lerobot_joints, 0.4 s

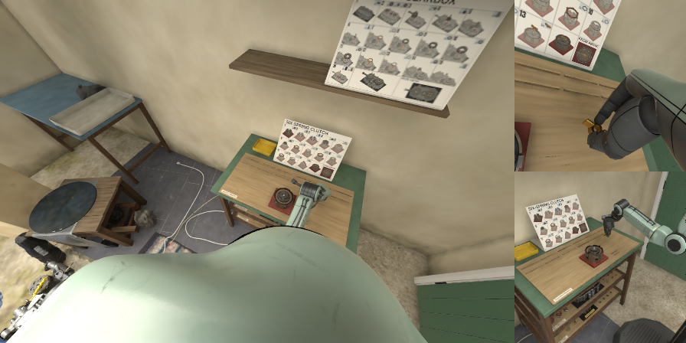R joints 3 3 100 -18 -71 27, 572 -79 128, 0 -1 -100, 87 -50 1, 6, tips 19 38 148, 21 73 150, 8 53 76, -14 52 67. Torso joints 810. Base. Camera 54 18 966, 53 25 -81, 43 -90 0
{"j1.pos": 3.3, "j2.pos": 3.3, "j3.pos": 99.7, "j4.pos": -17.5, "j5.pos": -70.8, "j6.pos": 27.3, "grip.pos": 5, "thumb_x.pos": 19.4, "thumb_y.pos": 38.5, "thumb_z.pos": 148.4, "index_x.pos": 21.1, "index_y.pos": 72.8, "index_z.pos": 149.9, "middle_x.pos": 8.4, "middle_y.pos": 53.4, "middle_z.pos": 75.9, "ring_x.pos": -13.5, "ring_y.pos": 52.0, "ring_z.pos": 67.1, "t1.pos": 810.2, "forward.pos": 0.0, "left.pos": 0.0, "turn_left.pos": 0.0}

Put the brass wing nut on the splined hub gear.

{"j1.pos": -7.0, "j2.pos": 0.8, "j3.pos": 105.4, "j4.pos": -17.1, "j5.pos": -74.3, "j6.pos": 27.3, "grip.pos": 0, "thumb_x.pos": 20.3, "thumb_y.pos": 47.2, "thumb_z.pos": 145.3, "index_x.pos": 22.0, "index_y.pos": 63.6, "index_z.pos": 147.1, "middle_x.pos": 8.4, "middle_y.pos": 53.4, "middle_z.pos": 75.8, "ring_x.pos": -13.5, "ring_y.pos": 52.0, "ring_z.pos": 67.0, "t1.pos": 810.2, "forward.pos": 0.0, "left.pos": 0.1, "turn_left.pos": 0.0}
